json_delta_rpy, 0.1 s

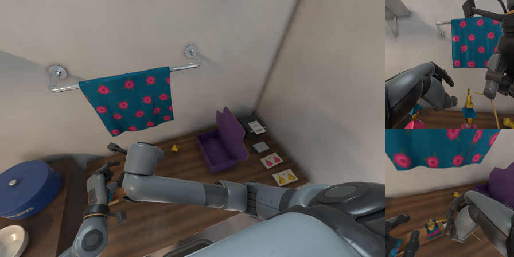R 448 49 965, 5 42 -91, 73 -64 -25, 0, tips 17 38 108, 24 49 109, 6 45 65, -13 42 58. L 455 142 975, 70 -46 -54, -71 -38 -60, 14, tips 16 -25 123, 25 -67 125, 6 -44 75, -13 -41 66. Base. Camera 124 -26 1493, 62 -22 -75, -33 -94 0

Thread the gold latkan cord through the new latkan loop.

{"right": {"position": {"x": 0.2, "y": 3.2, "z": -0.2}}, "left": {"position": {"x": -0.5, "y": -2.5, "z": 0.2}, "grip": 0.15}}
